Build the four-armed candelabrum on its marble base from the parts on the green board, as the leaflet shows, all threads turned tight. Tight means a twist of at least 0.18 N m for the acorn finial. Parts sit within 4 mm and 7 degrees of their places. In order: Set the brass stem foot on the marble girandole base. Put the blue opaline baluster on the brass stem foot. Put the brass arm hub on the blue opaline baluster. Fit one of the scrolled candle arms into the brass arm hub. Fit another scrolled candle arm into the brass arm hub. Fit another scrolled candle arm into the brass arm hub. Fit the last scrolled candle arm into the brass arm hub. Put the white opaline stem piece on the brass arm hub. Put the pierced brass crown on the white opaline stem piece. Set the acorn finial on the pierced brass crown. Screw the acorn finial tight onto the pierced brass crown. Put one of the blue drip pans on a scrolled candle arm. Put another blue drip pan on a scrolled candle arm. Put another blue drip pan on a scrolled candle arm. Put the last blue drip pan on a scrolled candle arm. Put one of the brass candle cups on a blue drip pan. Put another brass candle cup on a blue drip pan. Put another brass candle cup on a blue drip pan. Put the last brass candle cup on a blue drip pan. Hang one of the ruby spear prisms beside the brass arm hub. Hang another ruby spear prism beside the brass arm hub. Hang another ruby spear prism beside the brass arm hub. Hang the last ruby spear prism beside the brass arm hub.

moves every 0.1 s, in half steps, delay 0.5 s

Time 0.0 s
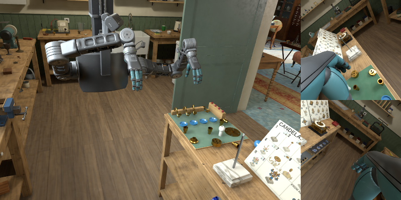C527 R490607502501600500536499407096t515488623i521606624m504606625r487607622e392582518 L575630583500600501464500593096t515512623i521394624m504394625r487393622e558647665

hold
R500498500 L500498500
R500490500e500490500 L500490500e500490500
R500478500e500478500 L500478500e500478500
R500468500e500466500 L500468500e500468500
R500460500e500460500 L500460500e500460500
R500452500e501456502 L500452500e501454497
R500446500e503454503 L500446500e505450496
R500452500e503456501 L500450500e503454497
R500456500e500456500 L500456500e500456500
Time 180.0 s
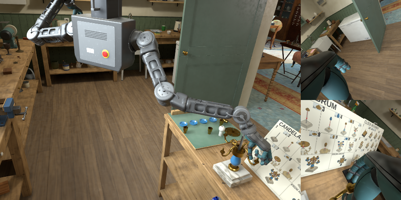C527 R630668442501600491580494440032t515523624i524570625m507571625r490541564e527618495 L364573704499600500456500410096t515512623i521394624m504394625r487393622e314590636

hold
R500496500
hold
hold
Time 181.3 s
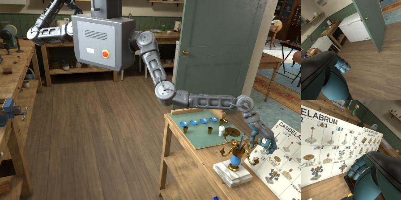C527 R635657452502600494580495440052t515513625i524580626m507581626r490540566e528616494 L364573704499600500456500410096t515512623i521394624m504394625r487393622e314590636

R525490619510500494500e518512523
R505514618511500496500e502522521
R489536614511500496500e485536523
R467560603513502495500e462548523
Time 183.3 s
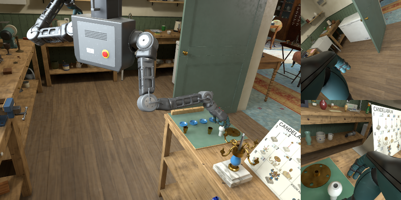C527 R622688543521594526577501437054t515512625i524581626m507582626r490540566e506643517 L363573704499600500456500410096t515512623i521394624m504394625r487393622e314590636

R525530520502500499500
R530540527
R526542522
R517538515
R510530509
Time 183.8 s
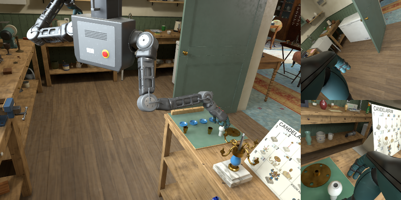C527 R622688543521594527577501437054t515512625i524581626m507582626r490540566e506643517 L364573704499600500456500410096t515512623i521394624m504394625r487393622e314590636

R503518503
R500508500
hold
hold
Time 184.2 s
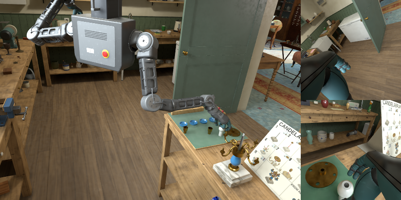C527 R628696548521594528577501437054t515512625i524581626m507582626r490540566e511645522 L364573704499600500456500410096t515512623i521394624m504394625r487393622e314590636

R500500500500502500500t500506500i500495500m500494500
hold
Ri500494500m500494500
Rt500505500i500493500m500494500
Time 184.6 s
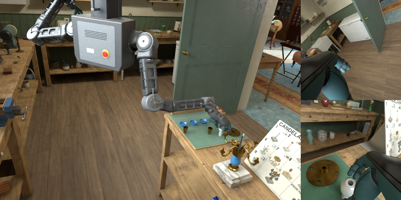C527 R628699549521594527577501437054t515512625i524581626m507582626r490540566e512646524 L364573704499600500456500410096t515512623i521394624m504394625r487393622e314590636

Ri500493500m500494500
Rt500505500i500493500m500494500
Rt500505500i500493500m500494500
Rt500500499i499498499m500497499
Rt500508498i499495498m500497498
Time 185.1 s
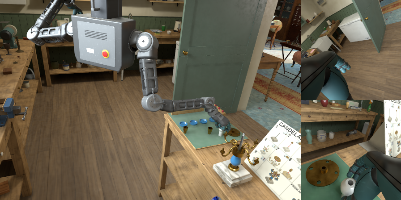C527 R628699549521594527577501436042t515518625i524575626m507575626r490540566e512646524 L364573704499600500456500410096t515512623i521394624m504394625r487393622e314590636

Rt501516497i499493498m499495498r500500497
R500500500t502521496i499491498m499493498
Rr500500497
Ri498489497m500491497r500500497
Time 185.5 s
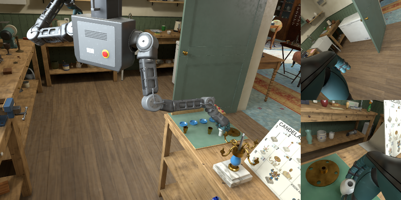C527 R628699549521594527577501436033t515520625i525568626m507569626r490540566e512646524 L364573704499600500456500410096t515512623i521394624m504394625r487393622e314590636

Rt501515497i499490498m500492498
R500496500t500512497i499492498m500494498r500500497
R499472498r500501497
R505446492e505490479
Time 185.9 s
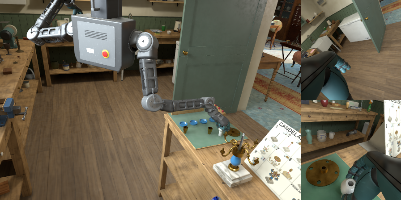C527 R628699549521594527577501436031t515523625i524568626m506569625r490540563e512646524 L364573704499600500456500410096t515512623i521394624m504394625r487393622e314590636

R528430468r500501498e524480469
R553430438t501514497r500501498e544472464
R567432418t501516496i498492498m500493497e554466462
R566436410t502518496i498491498m500492497r500501499e553462460
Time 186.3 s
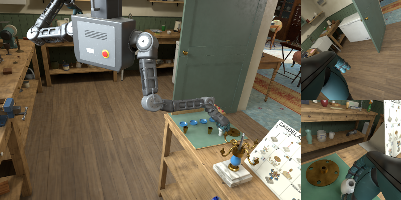C527 R628699549521594527577501436031t515522625i524568626m506568625r490541560e512646524 L364573704499600500456500410096t515512623i521394624m504394625r487393622e314590636

R557436405500498500500t502519496
R549434399i499490498
R537434396t501518496
R525434394
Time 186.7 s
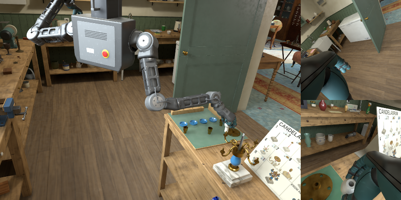C527 R635685540521594527577501436031t515522624i524567625m506568625r490542557e516642519 L364573704499600500456500410096t515512623i521394624m504394625r487393622e314590636

R509434391
R495430393497498499500
R479430397e485462456
R467430399e475466458
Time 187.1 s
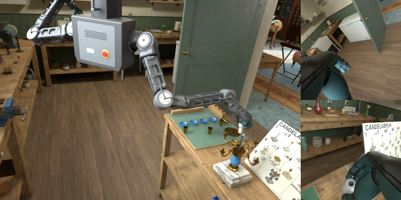C527 R647672520521594528578501437030t515523624i524568626m506568625r490543556e526634511 L364573704499600500456500410096t515512623i521394624m504394625r487393622e314590636

R452430405500500500500e466472462
R441430414e458476465
R429432423
R421432430500498500500
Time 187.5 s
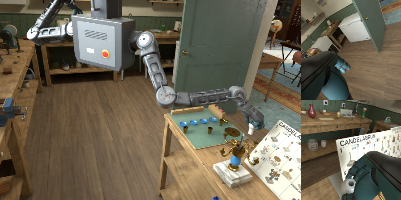C527 R648658498521594527578501438030t515522624i524567626m506568625r490543556e528626503 L364573704499600500456500410096t515512623i521394624m504394625r487393622e314590636

R418434440e452496487
R424442448e463508499
R447476463
R473508474
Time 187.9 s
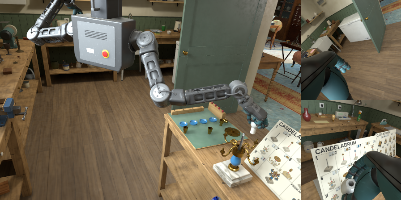C527 R637643479521594527578500438030t515522624i524567626m506568625r490543556e522620495 L364573704499600500456500410096t515512623i521394624m504394625r487393622e314590636

R492516486
hold
hold
hold
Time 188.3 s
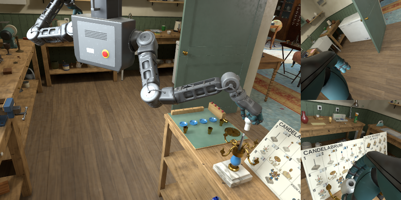C527 R621630467521594528579500438030t515522624i524567626m506568625r490543556e512619492 L364573704499600500456500410096t515512623i521394624m504394625r487393622e314590636

hold
R500500500501500502500
R503502501501500504500
R507504502502500506500
R507506502
R503508501t500518495i498490497m501493498
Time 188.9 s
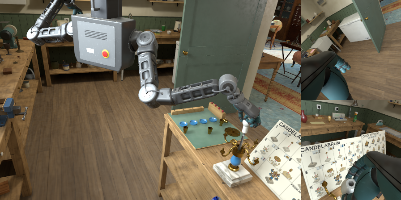C527 R619633464521594528579501438030t515522624i524567626m506568625r490543556e509620492 L364573704499600500456500410096t515512623i521394624m504394625r487393622e314590636

R501510502
R500510500
R500510500
R500510500
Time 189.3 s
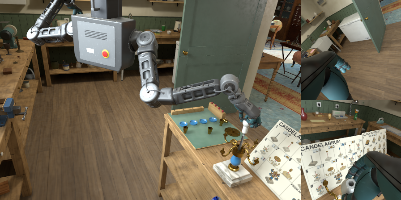C527 R620633465518594529579504438030t515522624i524567626m506568625r490543556e511619492 L364573704499600500456500410096t515512623i521394624m504394625r487393622e314590636

R500510500
R500510500
R500510500
R500510500
